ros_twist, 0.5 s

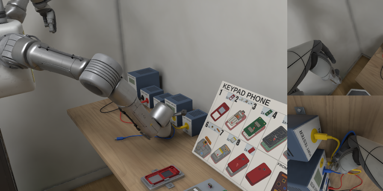R 618 -343 38, 56 82 -11, -12 -5 -99, 0, tips 17 40 135, 18 58 136, 7 48 68, -11 47 60. L 287 128 432, 5 -7 -100, -35 -93 4, 10, tips 17 -32 122, 18 -69 123, 7 -47 80, -11 -43 71. Base. Camera 4 -1395 670, 40 83 -38, 88 -46 -8

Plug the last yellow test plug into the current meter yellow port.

right_twist: {linear: {x: 0.016, y: 0.002, z: 0.011}, angular: {x: -0.33, y: -0.04, z: 0.03}}
right_gripper: {position: 0.000}
right_thumb: {thumb_x: 0.002, thumb_y: 0.013, thumb_z: -0.008}
right_index: {index_x: 0.003, index_y: -0.012, index_z: -0.009}
right_middle: {middle_x: 0.000, middle_y: 0.000, middle_z: 0.000}
right_ring: {ring_x: 0.000, ring_y: 0.000, ring_z: 0.000}
left_twist: {linear: {x: 0.000, y: 0.000, z: 0.000}, angular: {x: 0.00, y: 0.00, z: 0.00}}
left_gripper: {position: 0.010}
left_thumb: {thumb_x: 0.000, thumb_y: 0.000, thumb_z: 0.000}
left_index: {index_x: 0.000, index_y: 0.000, index_z: 0.000}
left_middle: {middle_x: 0.000, middle_y: 0.000, middle_z: 0.000}
left_ring: {ring_x: 0.000, ring_y: 0.000, ring_z: 0.000}
cmd_vel: {linear: {x: 0.000, y: 0.000}, angular: {z: 0.000}}
